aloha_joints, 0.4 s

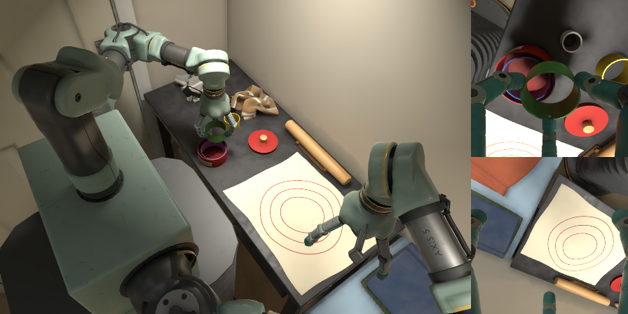R joints 100 52 -78 124 -120 129 119, 387 -234 1092, 0 0 -100, 0 100 0, 142, tips 0 -82 147, 71 41 147, -71 41 147. L joints 69 60 -73 127 -139 117 86, 385 282 930, 0 1 -100, 49 87 1, 62, tips 0 40 146, 33 -19 146, -33 -19 146. Torso joints 389. Base. Camera 32 -342 1732, 34 50 -80, 84 -55 2
[1.205, 1.051, -1.271, 2.221, -2.423, 2.047, 1.508, 0.43, 0.000, 0.040, 0.146, 0.033, -0.019, 0.146, -0.033, -0.019, 0.146, 1.738, 0.908, -1.361, 2.169, -2.092, 2.243, 2.071, 1.00, 0.000, -0.082, 0.147, 0.071, 0.041, 0.147, -0.071, 0.041, 0.147, 0.389, 0.000, 0.000, 0.000]

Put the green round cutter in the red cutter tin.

[1.182, 1.008, -1.269, 2.333, -2.451, 2.085, 1.635, 0.33, 0.000, 0.033, 0.145, 0.023, -0.014, 0.143, -0.023, -0.014, 0.143, 1.738, 0.908, -1.361, 2.169, -2.092, 2.243, 2.071, 1.00, 0.000, -0.082, 0.147, 0.071, 0.041, 0.147, -0.071, 0.041, 0.147, 0.389, 0.000, 0.000, 0.000]
